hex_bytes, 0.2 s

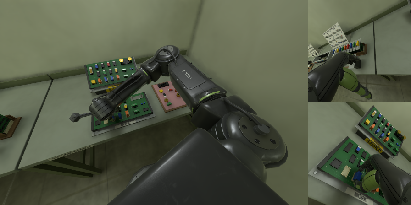R -228 485 295, -1 100 -2, -35 2 94, 12, tips 15 27 124, 15 64 125, 7 45 62, -10 43 56, -22 41 51. L -552 263 33, 1 100 0, 74 -1 -67, 96, tips 15 12 123, 21 -106 124, 4 -106 125, -13 -107 122, -28 -104 102. Base. Head -36 51. Camera 526, 0 77 63, 100 0 0

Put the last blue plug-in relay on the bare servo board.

8098007AC800800800FFF8008008008008008008008008008008008008008008008027F2806800800800000800800800800800800800800800800800800800800800800800800800800
